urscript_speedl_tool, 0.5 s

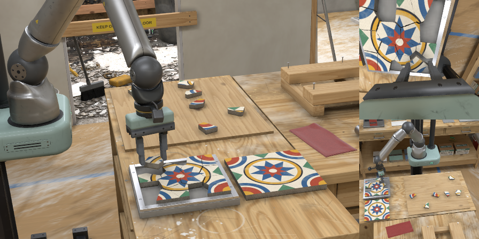R -101 652 1347, 0 100 0, -93 0 -37, 46. Base. Camera 723, -2 38 92, 100 5 0

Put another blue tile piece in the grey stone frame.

speedl(in_tool([0.007, 0.000, 0.009, 0.00, 0.00, 0.00]), a=5)
rq_move(176)
set_base([0.000, 0.000, 0.000])
